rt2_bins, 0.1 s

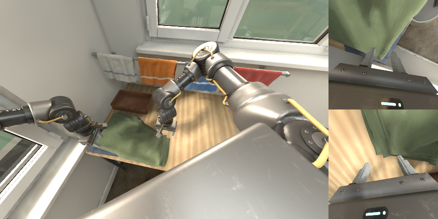R 385 -167 98, 0 0 -100, 59 81 0, 77. L 497 207 113, 0 0 -100, -91 41 0, 44. Base. Head -25 53. Camera 118 -31 723, 55 -26 -79, -42 -91 0

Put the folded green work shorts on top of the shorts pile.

0 128 129 127 128 128 128 77 119 117 131 128 127 140 138 128 128 128 128 128
